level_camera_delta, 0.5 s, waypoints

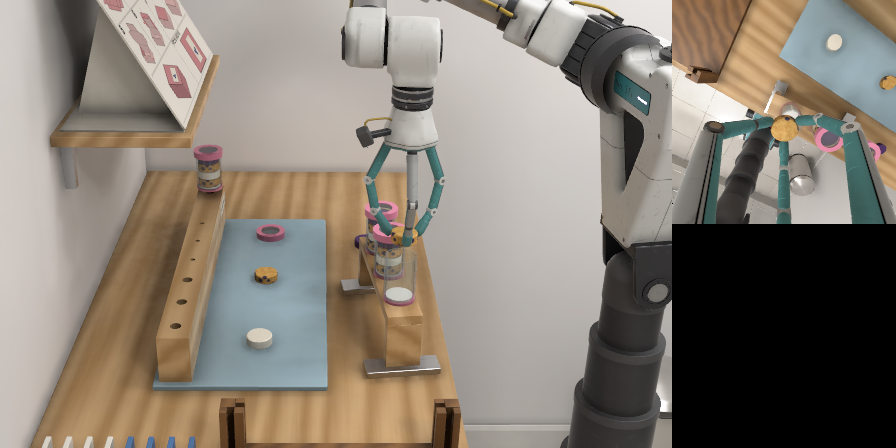R 114 637 1297, 0 100 0, -4 0 100, 37, tips 0 -24 199, 23 13 199, -21 12 200. Base. Camera 868, 1 43 90, 100 -1 0

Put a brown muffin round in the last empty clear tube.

R502521517501500499485t500501500i497499500m503498499 B500500500
